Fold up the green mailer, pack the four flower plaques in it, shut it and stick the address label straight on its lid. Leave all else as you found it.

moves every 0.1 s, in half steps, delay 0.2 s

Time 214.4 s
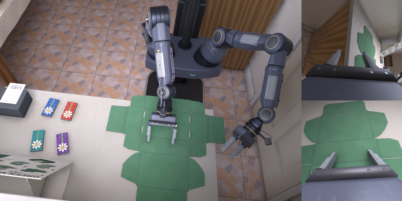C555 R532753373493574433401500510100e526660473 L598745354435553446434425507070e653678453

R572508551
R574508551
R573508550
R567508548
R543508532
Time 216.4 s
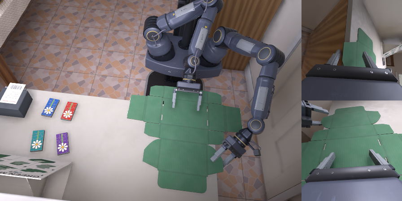C555 R560751414491559419401501512110e590676523 L587754345434554448434426508070e644688443

R499514502 L494484498494500501500
R499514502 L499476502493500502500
L499476502492500504500
L498460509482504511500
L497436518468508519500
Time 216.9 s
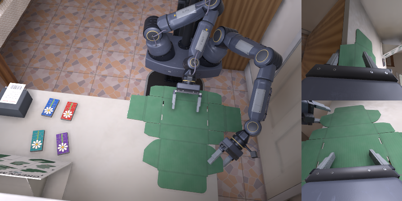C555 R560753414490557419401500512110e592680524 L585752343433551446434425511070e645689443

R499514502503500500500 L500424527464514528500
L499422532466520535500
L501426538468528536500
L502428544467532530500
R498514503 L506434552465534524500
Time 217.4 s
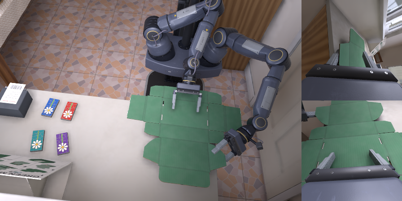C555 R560753413490557418401500512110e593681524 L585736349419520445455419538070e664699448

L508440559462534517500
L508446569458534509500
L507450578456534502500
L509456587455532496500
L510464590453528492500
